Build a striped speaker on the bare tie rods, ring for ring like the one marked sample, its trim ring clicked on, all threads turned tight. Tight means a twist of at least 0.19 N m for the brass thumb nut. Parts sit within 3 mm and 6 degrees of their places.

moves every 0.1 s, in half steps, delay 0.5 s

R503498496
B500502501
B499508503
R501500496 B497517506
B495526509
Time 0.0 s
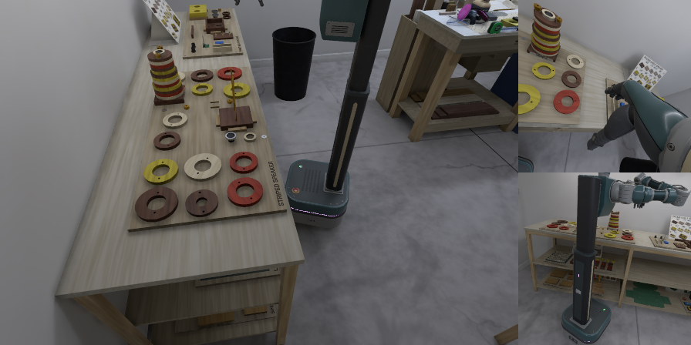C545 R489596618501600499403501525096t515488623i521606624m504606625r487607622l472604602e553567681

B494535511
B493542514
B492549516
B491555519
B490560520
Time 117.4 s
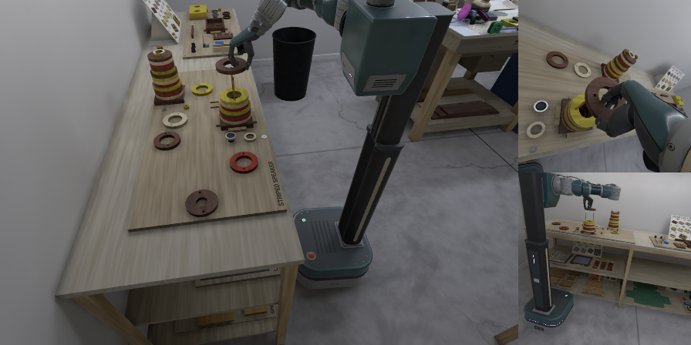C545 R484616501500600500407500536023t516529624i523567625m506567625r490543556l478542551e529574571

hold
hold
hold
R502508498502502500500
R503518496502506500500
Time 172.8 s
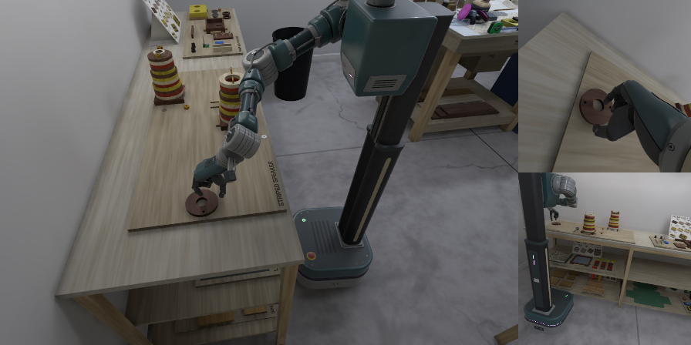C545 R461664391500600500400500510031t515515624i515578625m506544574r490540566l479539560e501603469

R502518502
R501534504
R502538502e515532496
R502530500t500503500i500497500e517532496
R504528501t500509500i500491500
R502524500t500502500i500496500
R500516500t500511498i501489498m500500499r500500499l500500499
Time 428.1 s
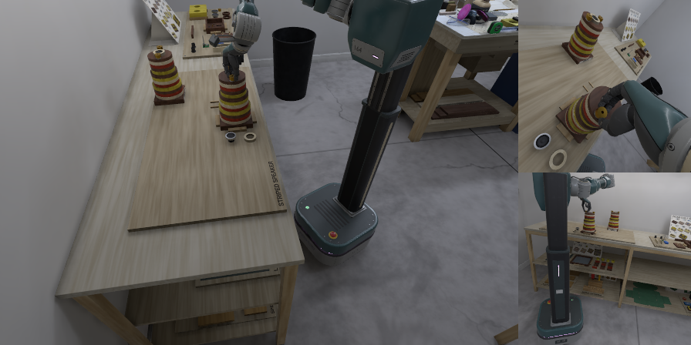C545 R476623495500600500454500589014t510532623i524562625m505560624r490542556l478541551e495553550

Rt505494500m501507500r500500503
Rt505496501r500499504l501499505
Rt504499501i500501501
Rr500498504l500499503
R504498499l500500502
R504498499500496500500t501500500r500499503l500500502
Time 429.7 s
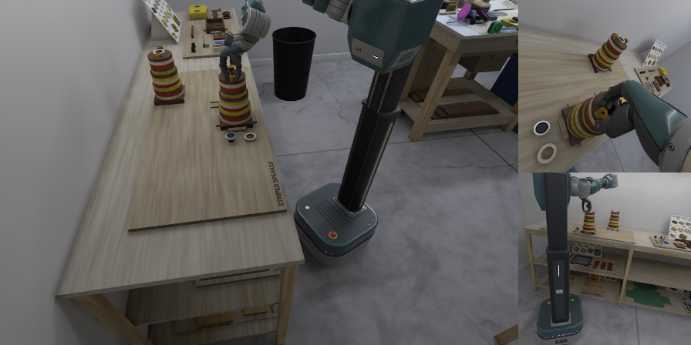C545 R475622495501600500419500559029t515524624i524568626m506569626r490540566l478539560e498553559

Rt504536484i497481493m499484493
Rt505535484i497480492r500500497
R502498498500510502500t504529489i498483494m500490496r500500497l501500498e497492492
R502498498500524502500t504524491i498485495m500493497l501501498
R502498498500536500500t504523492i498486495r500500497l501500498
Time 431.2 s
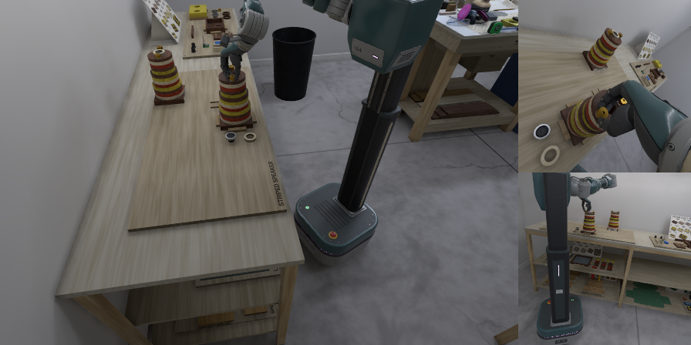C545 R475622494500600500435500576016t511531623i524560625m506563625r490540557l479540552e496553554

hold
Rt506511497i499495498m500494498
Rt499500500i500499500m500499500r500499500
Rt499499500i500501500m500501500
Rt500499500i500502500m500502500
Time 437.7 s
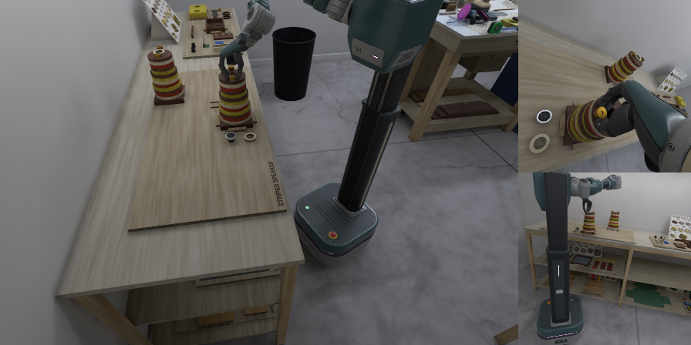C545 R475622495500600501407500536022t515527624i524564625m506565625r490540566l479539560e501555565

R502500498500516500500t504532486i498484494m499487494r500500497
R502498498500530502500t504534484i497482493m500486493r500500497l501501497
R502498498500542502500i497483493
R502498498500548500500t505533485i497484494r500500497e485488463
R502498500500548500500t507530487i497485495m499487494r500501497l500500498
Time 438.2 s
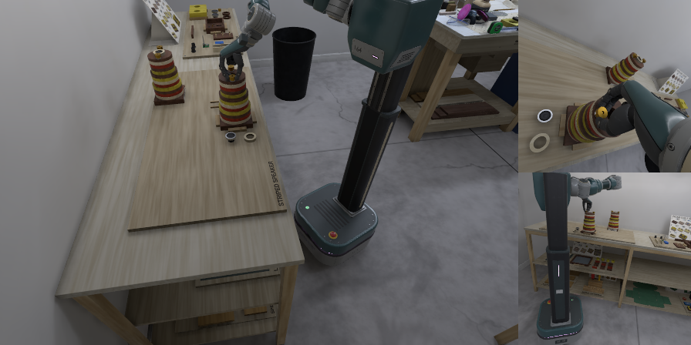C545 R475622495500600501407500536017t515530624i524562625m506562624r490540564l479539558e501555566

R502498500500548500500t509528488i497487495l500500498
R504498501500550500500t511525490i497490496m498488495r500501497l500500498
R504498501500546500500t512522492i497491497m498488495l500501498
R506498501500536500500t513521493i497493497m499489495r500501498
R506498501500524500500t514520493
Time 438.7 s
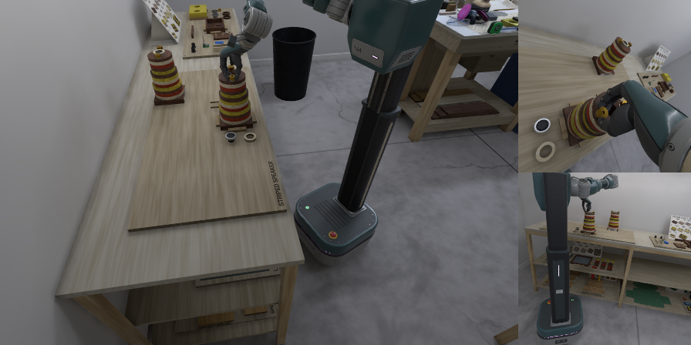C545 R475623495500600500423500564015t510532623i525560624m507563624r490540560l479540554e498554558

Rt514519494m500490496r499501499l500501499
Rt513520493i498489496r499502499
Rt512524490i498486495m499491496l500501500
Rt512526490i498485495r500501500
Rt506513496i498493498m500496498
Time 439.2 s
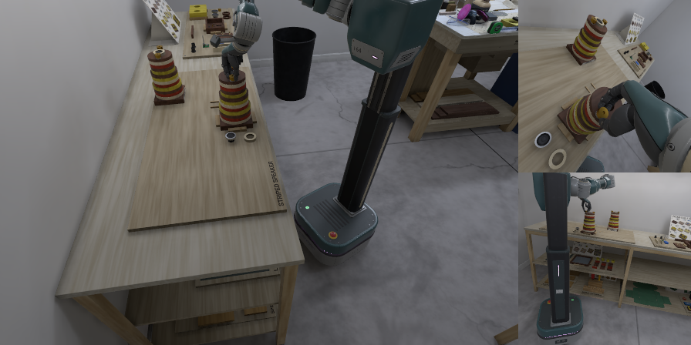C545 R475623495500600500452500588015t509532623i524561625m506563624r490542556l479541551e495554550

Rt500499500i499500500m501500500r500499500
Rt500499500i499501500m500501500
Rt501498500i500502500m500502500
R501498496t501499500i500503500m500503500
Rt501498500i500503500m500503500
Rt501496500i500503500m500504500
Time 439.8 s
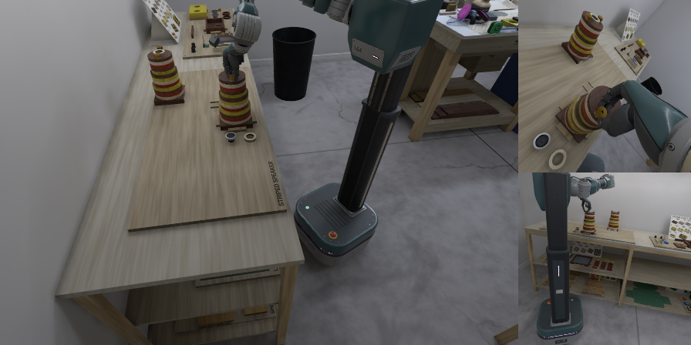C545 R476623495501600501454500589015t511531623i524563625m506560623r490543556l478542551e495554550

Rm500504500
Rt501498500m500502500
Rt502499500m500501501r500500503l500499501
Rt502499501i500501500m500501501r500499504l501498505
Rt502499501m500502501r500498507l500499503
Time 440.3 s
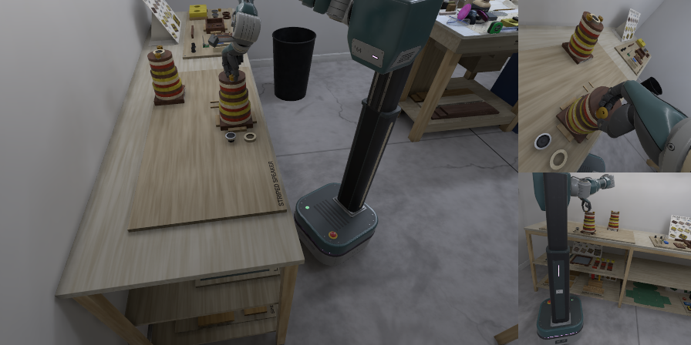C545 R475622495501600501454500589023t511528623i524566625m506564624r490542556l478542551e495554549

R504498501500488500500t502500501l501498505
R504498501500468500500r500500504l500499504e508494517
R504498501500444500500r500500502
R504498501500422500500r500500502
R504498501500420500500t500506500i500496501m500496501r500499502l501500502
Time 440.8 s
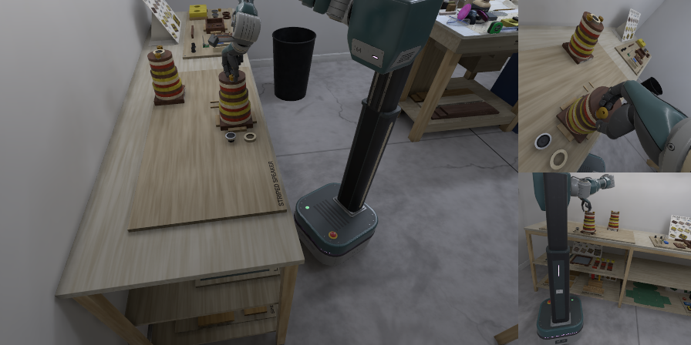C545 R475622495500600501454500589029t513524624i524568625m506568624r490542559l478540554e495554550

R504498501500432500500r500500502e525508560
R502498498500454502500i500495500m500496500
R502500498500478502500t500500499i500494500m500495500
Rt501510497i499494498m500496498r500500499l500500499
Rt502520493i498490496m500492496r500500497l500500497
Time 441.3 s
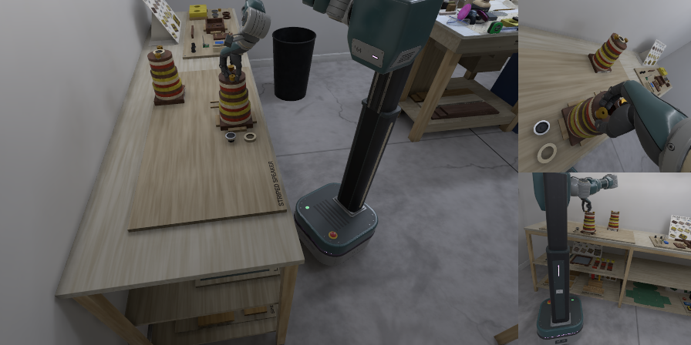C545 R475622495501600500420500559029t515525625i524569625m506569625r490540565l478539558e497554557

Rt503529490i498487495m500489495
Rt503529489r500500497l501500497
R502498500500506500500t504528489i498486495m499489495r500500497l501501497
R502498498500518500500t504529488i497485495m499488495
R502500498500530500500t505531487i497484494m499487494r500500497l500500498
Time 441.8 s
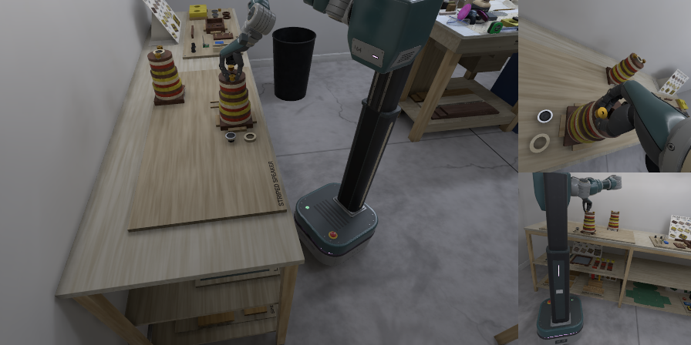C545 R475622495500600500406500535019t515529624i524563626m506563625r490540566l479539559e501555566

R500500498500540500500t505532486i497482494m500487494r500500497l500500498
R502498498500546500500t506527489i498485495m500489495l500500498e485490461
R502498498500550500500t508528489r500501497l500501498
R502498498500550500500t510525490i497488495m499490495l500501498
R502498498500550500500t511523492i497490496m499490496
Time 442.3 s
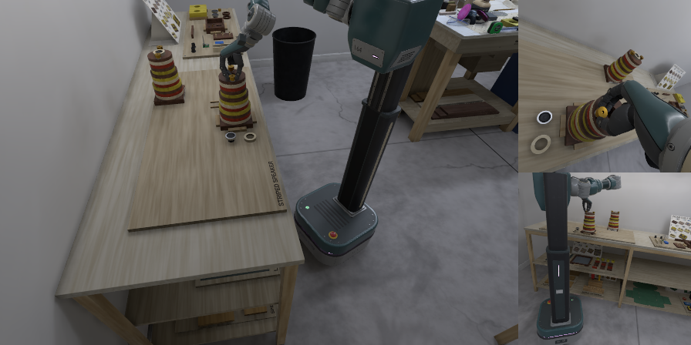C545 R476622495500600500410500543016t513532624i524563625m506562624r490540561l479540555e500555565

R502500500500546500500t511521493i497492497m499490496r500501499l500501499
R504498501500536500500t512520493m500490496e494494473
R504498501502524500500r499501499
Rt513520493r499501499
R504500503500504500500t513522492m499488495
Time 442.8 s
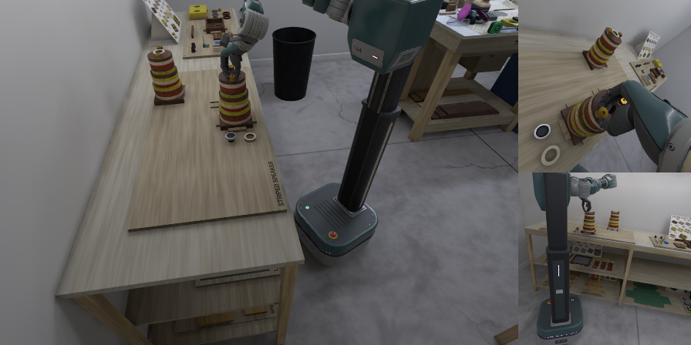C545 R475622494500600500435500576015t510532623i524560625m506563624r490541557l479541552e496553555

Rt513523492i498491497r500501499
R504498501t512525491i498490497m499487495
Rt506513497i499495499m500494498
Rt499500500i499500500m501500500r500499500
Rt500499500i500501500m500501500
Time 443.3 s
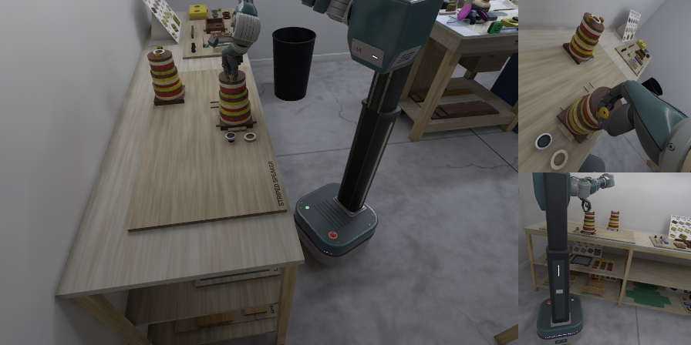C545 R475623494500600501454499589016t511531623i524561625m506564625r490542556l478542551e495553549

Rt500499500i500502500m500502500
Rt501499500i500502500m500502500
Rt501498500i500503500m500503500
Rt502495500i499506500m500504500r500499502l500499503
Rt503495500m500502500r500499506
Rt503497500m500501500r500499505l501498506
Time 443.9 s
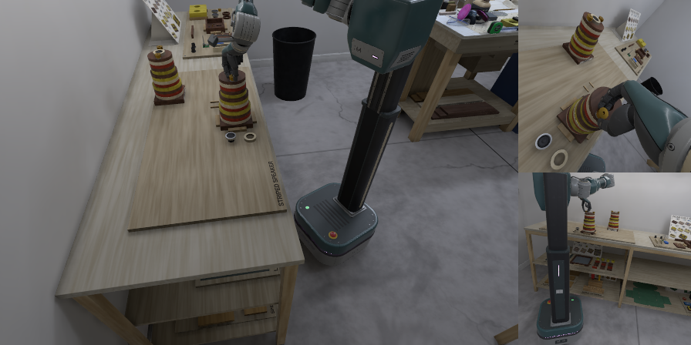C545 R475622495500600500454500589020t510529624i524562625m506565625r490542556l478542551e495553549

Ri500501500
Rr500501504l500500503
Rl500500502
R504498501500488500500l500500502e505492509
R506498501500468500500r500500502
R506496501500442500500
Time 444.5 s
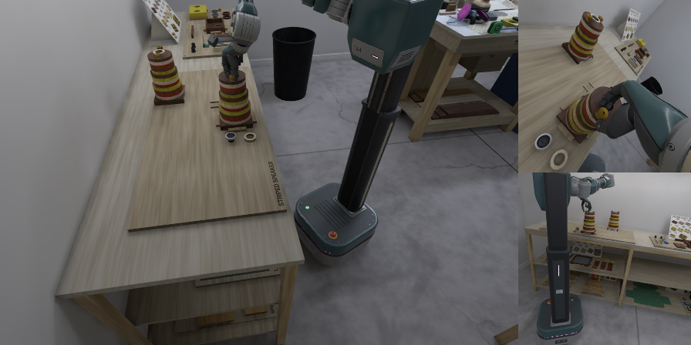C545 R475622495501600500454500589030t513524624i523569625m506569625r490540561l478540554e495553549

R504498501500420500500r500499501
R504498503500416500500t501504500i500495500m500496500r500499501e526510569
R504500501500430500500
R502498498500454502500t501504500i500495500m500496500
R502500498500478502500t500503500i500495500m500496500
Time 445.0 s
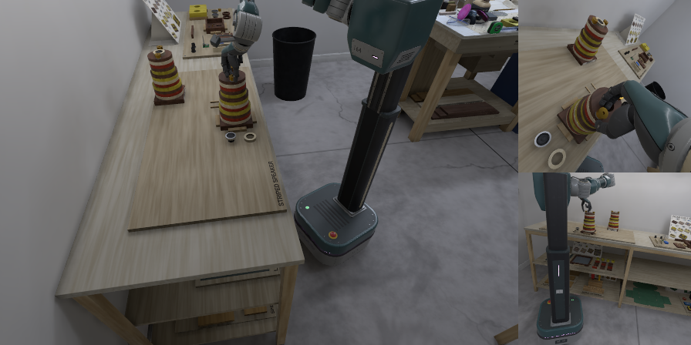C545 R475622495501600500445500584030t514524624i524569625m506569625r490541565l478540559e496552551

Rt500503500i500499500m500496500
R504500499500500500500t501506499i499497499m500498499r500500499
Rt502518495i499491497m500494497r500500497l501500498
Rt503526490i498486495m500490495
R502500498500506500500t503524491r500500497l501500497
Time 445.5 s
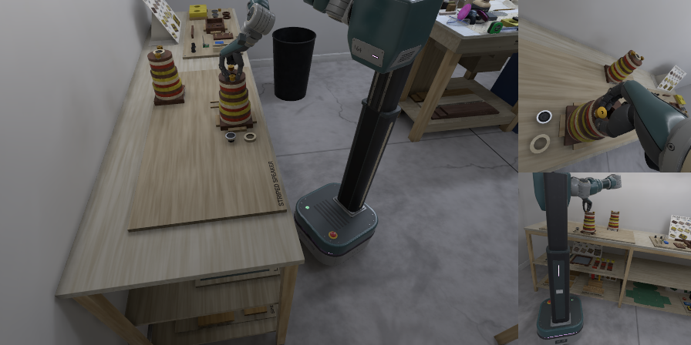C545 R475622495500600500407500536023t515527624i524565625m506565625r490540566l478540559e501554565

R502498498500518500500t503525490i497485495m499488495r500500497
R502498498500530500500t503525490r500500497l500500498
R502500498500542500500t504526490m499487495r500500497l500500498e485488463
R502498498500548500500t506529488i498484494m500486494r500500497l500500498
R502498500500550502500t508530487i498484494m500485493l500501498
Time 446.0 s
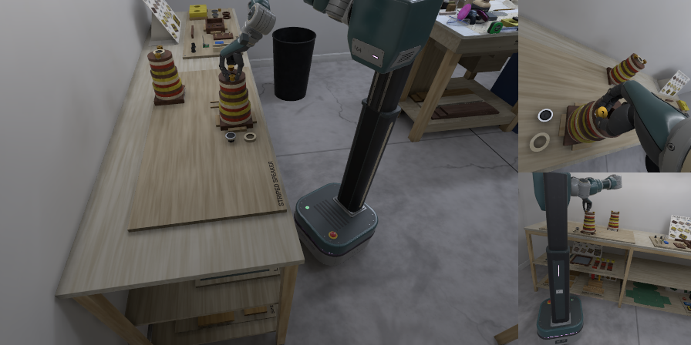C545 R475622495500600500406500534017t515531624i524563625m506562624r490540564l479540558e501554566

R504500501500550502500t510529488m499485493r500501497l500501498
R504498499500550500500t512526490i497487495m498486494l500501498
R502498498500546500500t513523491i496488495m499488495l500501498e491498468
R500498498500538500500t514521493i496489496m500490496r499501499
R500498498500524500500t516519494m500491497l500501499
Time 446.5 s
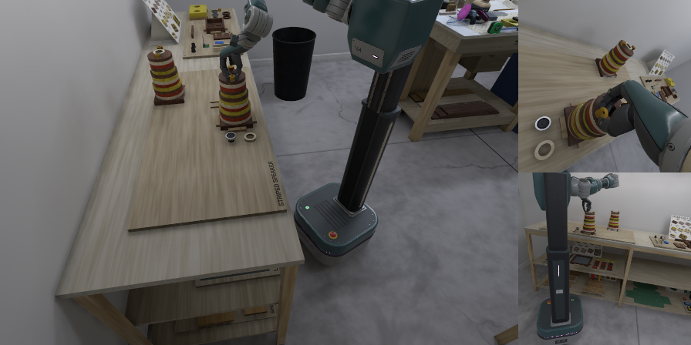C545 R475622495500600500419500559016t510531623i524561625m506563625r490540560l479540554e498552558

R501498496500512500500i497490497m500492497r500502499
Rt517518495
Rt514517495i498490497m500492497
hold
Rt505509497i499495498m500496498
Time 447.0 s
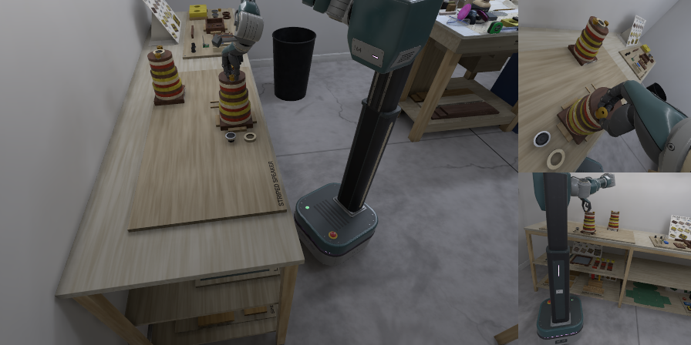C545 R475623495500600500450500587014t507532623i524561625m506561624r490541557l478541551e495552550

R502500498500500500500t499500500i499500500m501500500
Rt499499500i499501500m500501500
Rt500499500i500502500m500501500
Rt501499500i500503500m500502500
R504498501t501498500i500503500m500502500
Rt501495500i500506500m500506500r500499504l500499503
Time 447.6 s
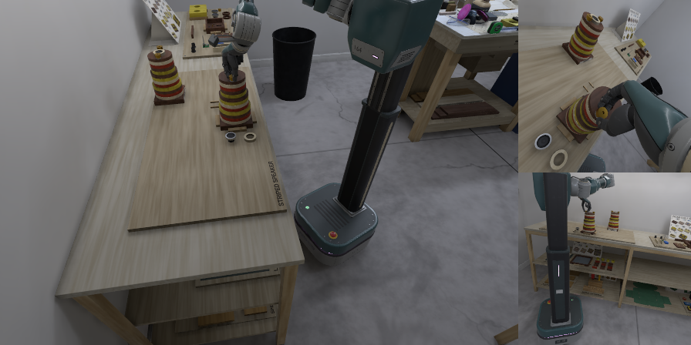C545 R475622495500600500454500589017t514530624i525561625m506562625r490543556l478542551e495552549

Rt501496500m500504500
Rt501498500i500503500r500497504l501498506
Rt501500500r500499505l500499503
Rr500499505l500500503
Rl500500502
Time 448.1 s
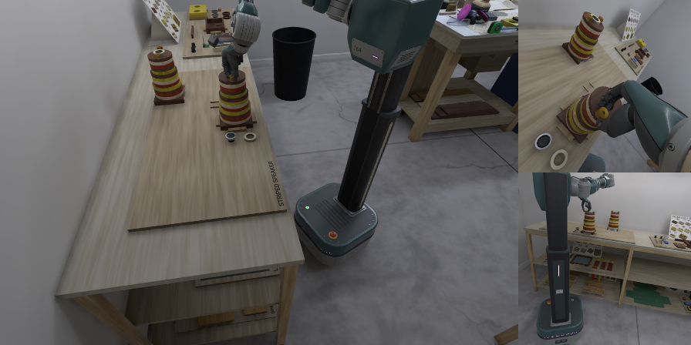C545 R475622495500600500454500589024t513527624i524565625m506566625r490543556l478542551e495552549

R504498499500488500500
R504498499500468500500r500500502l501499503
R506498501500444500500
R504498503500422500500l500500501e522500558
R504498503502420500500t501504500i500495500m500495500
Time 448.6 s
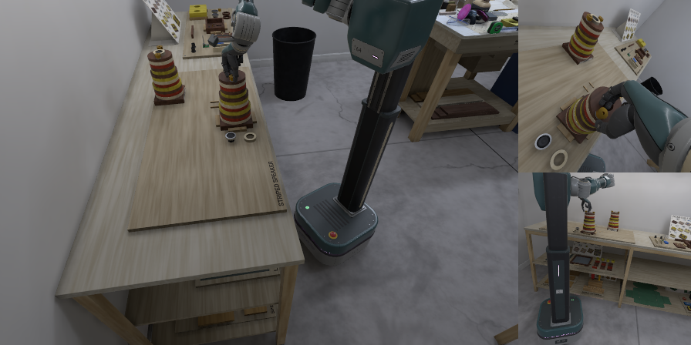C545 R475622495500600500454500589030t514524624i524569625m506570625r490540564l478540557e495552549

R504498501502432500500
R504500499500454500500i500495500m500495500l500499500
R502500498500478500500t500503501i500495500m500495500
R502500498t500503500
Rt500504499i499497499m500498499
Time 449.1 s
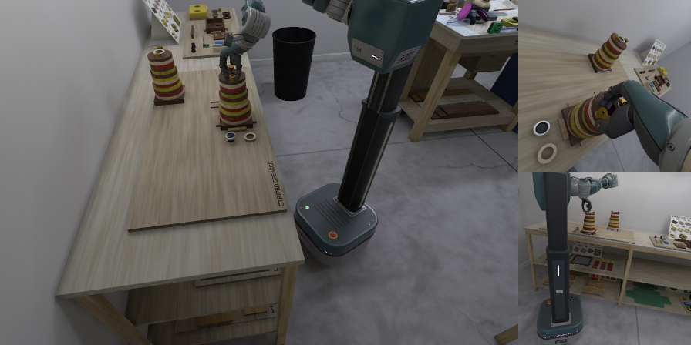C545 R475622495500600500420500560030t514524624i524569625m506569625r491540566l479539560e497552557

Rt502515495i498493497m499494497r500500497l501501498
Rt503523492i498489496m499490495
R504500499500506502500l501501497
R502500498500516502500t503524491i498487496m500489495r500500497
R502498498500530500500t503525491i497486496m500488495l500500498
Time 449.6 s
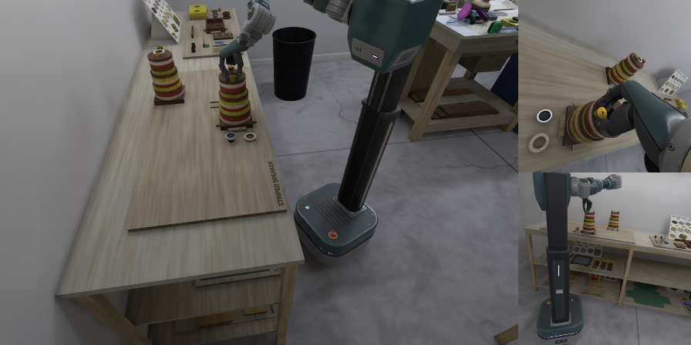C545 R475622495500600501406500535019t515528625i524563626m506562626r491540566l478539559e501554566

R502498498498542500500t504524491r500500497l500500498e487490466
R502500498500548500500t505526490i497486495m499487495r499500497l500500498
R504498499500548500500t508527490m499486494l500501498
R504498499500548500500t510527490r500501497l500501498
R502500498500550500500t511523492i498488496m500488495l500501498
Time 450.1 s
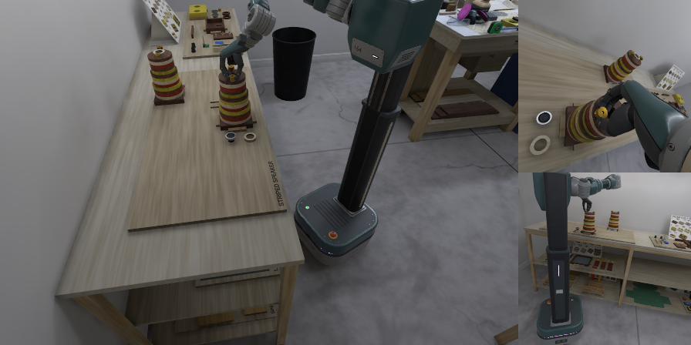C545 R475622495500600501409499542016t514531624i524562625m506561625r491540562l479540556e500554564

R502498498500544500500t512521493i498489496m500490496r500501498l500501498e491500468
R503498496500536500500t514518495i498491497m500492497l500501498
R502498498500524500500t515516495i498492497r499501499
R502498498500512500500t516514496i498493498m499493497
Rt512514496i498494498m499491496r500501499
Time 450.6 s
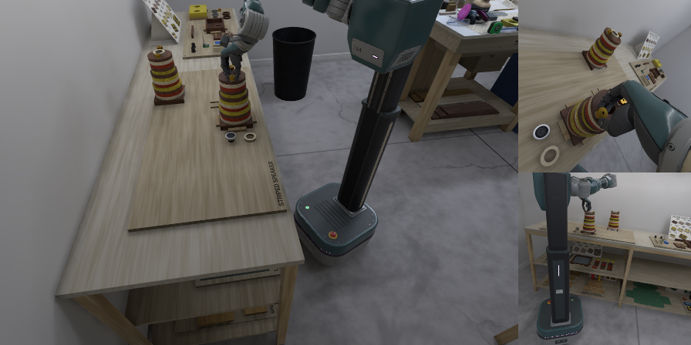C545 R475623495500600500435500576014t508531623i524561625m506561625r490541558l478541553e496553554

Rt510515496r500502499
Rt509517495i498492497m500490496
Rt501508498i499496499m500495498r500501500
Rt494499500i501501500m500500501r500499500
Rt494498500i500502500m500501500
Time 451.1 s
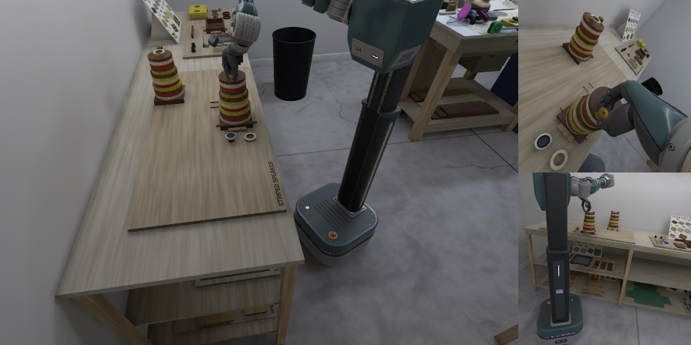C545 R475622495500600501454500589017t513530624i524561625m506563626r490542557l478542551e495553549

Rt495498500i500502500m500502500r500499500
Rt497498499i500503500m500502499
Rt499497499i500503500m500503499
Rt500492500i500511500m500508500r500500503l500499503
Rt501494501i500509500m500507500r500499503
